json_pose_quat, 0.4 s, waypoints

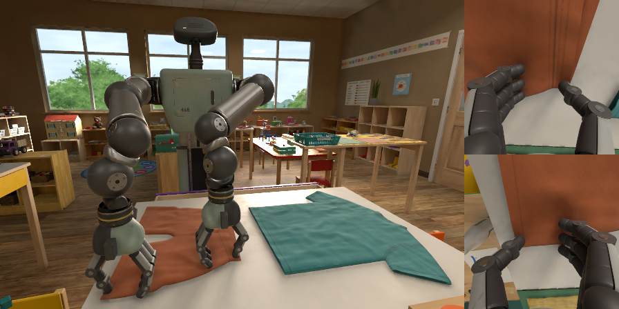R 704 -184 799, 0 0 -100, -1 100 0, 50, tips 0 -35 145, 23 33 146, 0 33 147, -23 33 147. L 647 25 800, 0 0 -100, -1 100 0, 50, tips 0 35 145, 23 -33 147, 0 -33 147, -23 -33 147. Base. Camera 1131 -38 1167, -96 18 -23, 18 98 0
{"right": {"position": [0.704, -0.184, 0.799], "rotation": [0.001, 0.003, -1.000, 0.001], "gripper": 0.050, "thumb": [0.000, -0.035, 0.145], "index": [0.023, 0.033, 0.146], "middle": [0.000, 0.033, 0.147], "ring": [-0.023, 0.033, 0.147]}, "left": {"position": [0.647, 0.025, 0.800], "rotation": [0.000, 0.003, -1.000, -0.001], "gripper": 0.050, "thumb": [0.000, 0.035, 0.145], "index": [0.023, -0.033, 0.147], "middle": [0.000, -0.033, 0.147], "ring": [-0.023, -0.033, 0.147]}, "base": [0.000, 0.000, 0.000]}

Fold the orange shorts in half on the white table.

{"right": {"position": [0.705, -0.185, 0.795], "rotation": [0.001, 0.003, -1.000, 0.002], "gripper": 0.004, "thumb": [0.000, -0.003, 0.135], "index": [0.023, 0.015, 0.143], "middle": [0.000, 0.015, 0.143], "ring": [-0.023, 0.015, 0.143]}, "left": {"position": [0.647, 0.025, 0.796], "rotation": [0.001, 0.003, -1.000, -0.001], "gripper": 0.004, "thumb": [0.000, 0.004, 0.135], "index": [0.023, -0.015, 0.143], "middle": [0.000, -0.015, 0.143], "ring": [-0.023, -0.015, 0.143]}}
